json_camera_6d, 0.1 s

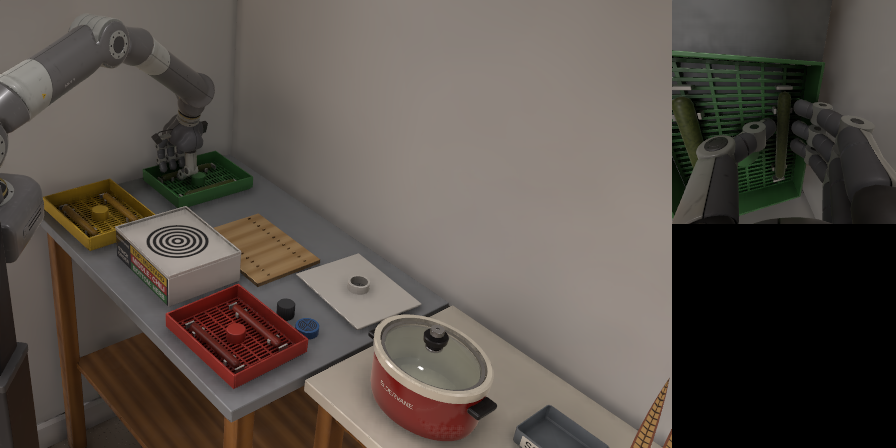R -443 -156 2223, -29 69 67, -60 -67 43, 21, tips 0 -23 175, 30 21 177, 0 21 178, -30 21 178. Base. Camera 1085, 10 -85 -51
{"arm": {"position": [-0.443, -0.156, 2.223], "rotation": [-0.749, 0.272, -0.604, -0.596, -0.675, 0.435], "gripper": 0.021, "thumb": [0.000, -0.023, 0.175], "index": [0.030, 0.021, 0.177], "middle": [0.000, 0.021, 0.178], "ring": [-0.030, 0.021, 0.178]}, "base": [0.000, 0.000, 0.000]}

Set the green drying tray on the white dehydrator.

{"arm": {"position": [-0.442, -0.161, 2.220], "rotation": [-0.749, 0.272, -0.604, -0.596, -0.675, 0.435], "gripper": 0.023, "thumb": [0.000, -0.024, 0.175], "index": [0.030, 0.022, 0.177], "middle": [0.000, 0.022, 0.178], "ring": [-0.030, 0.021, 0.178]}, "base": [0.000, 0.000, 0.000]}
